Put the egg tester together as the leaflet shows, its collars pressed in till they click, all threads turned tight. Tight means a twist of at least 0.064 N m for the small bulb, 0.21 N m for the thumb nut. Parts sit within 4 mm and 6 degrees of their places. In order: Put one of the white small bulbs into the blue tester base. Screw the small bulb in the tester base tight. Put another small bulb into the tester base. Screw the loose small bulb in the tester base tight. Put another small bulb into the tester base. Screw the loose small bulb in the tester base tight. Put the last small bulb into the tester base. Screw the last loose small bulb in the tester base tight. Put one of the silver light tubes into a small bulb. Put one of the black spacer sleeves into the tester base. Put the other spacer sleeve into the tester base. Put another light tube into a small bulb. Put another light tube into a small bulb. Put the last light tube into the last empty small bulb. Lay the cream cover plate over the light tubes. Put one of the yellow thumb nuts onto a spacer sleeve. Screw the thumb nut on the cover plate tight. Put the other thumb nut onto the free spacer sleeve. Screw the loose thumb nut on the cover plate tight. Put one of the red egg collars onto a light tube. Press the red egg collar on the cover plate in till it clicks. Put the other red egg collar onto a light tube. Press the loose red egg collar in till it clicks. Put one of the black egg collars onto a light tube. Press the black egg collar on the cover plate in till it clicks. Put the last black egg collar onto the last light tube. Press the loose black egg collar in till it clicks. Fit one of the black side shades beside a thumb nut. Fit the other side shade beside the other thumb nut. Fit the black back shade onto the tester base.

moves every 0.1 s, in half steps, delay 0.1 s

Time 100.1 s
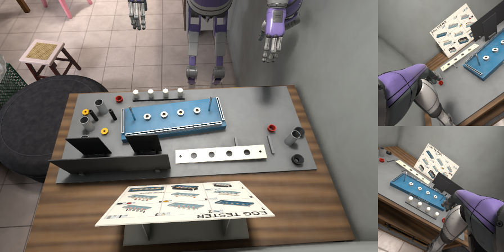C560 R457625441500600500499500400096t515488623i521606624m504606625r487607622e415576529 L572637412500600500501500600096t515512623i521394624m504394625r487393622e611643470

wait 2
Li501500500r500511501
Li502500500m501500500r500542494
Li502500500m502500500r502563467
Lr503550448
Lr502522457
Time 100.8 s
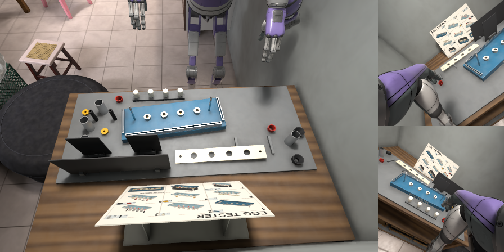C560 R457625441500600500499500400096t515488623i521606624m504606625r487607622e415576529 L572637412500600500501500600096t515512623i523395624m505394625r488451601e611643470

Lr501502478
Lr500500492
Lr500499496
Lr500500498
Ri501500500r500489501
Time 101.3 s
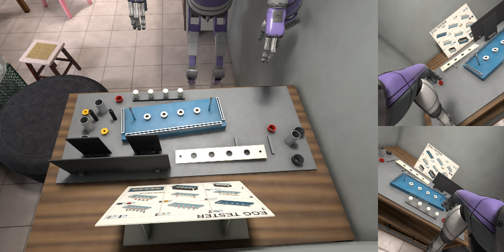C560 R457625441500600500499500400096t515488623i521606624m504606625r487607622e415576529 L572637412500600500501500600096t515512623i523394624m506394625r490460566e611643470

Ri502500500m501500500r500458494
Ri502500500m502500500r502437467
Rm502500500r503451448
Rr502479458
Rr501497480
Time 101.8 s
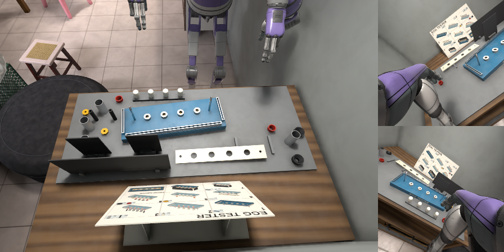C560 R457625441500600500499500400096t515488623i523605624m506606625r489543590e415576529 L572637412500600500501500600096t515512623i523394624m506394625r490460566e611643470

Rr500499493
Rr500500495
B501499500
B504495501
B508491501
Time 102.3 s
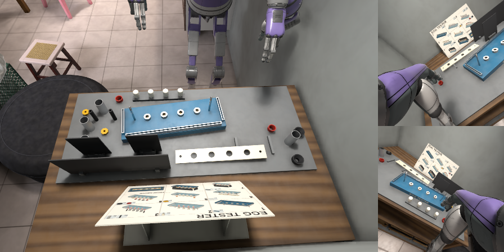C560 R456625441500600500499500400096t515488623i523606624m506606625r490540566e415576529 L572637412500600500501500600096t515512623i523394624m506394625r490460566e611643470

B512486502
B516481503
B520477504
B524474504
B527471504
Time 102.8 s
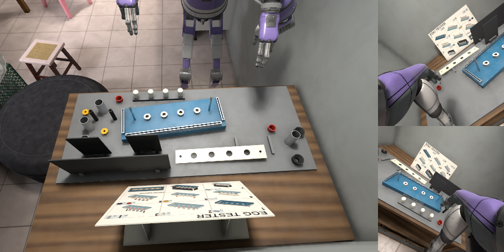C560 R448625433500600500500500400096t515488623i523606624m506606625r490540566e407576521 L564637405500600500500500600096t515512623i523394624m506394625r490460566e604643464

B528468504
B530465505
B532464505
B533463505
B534462506
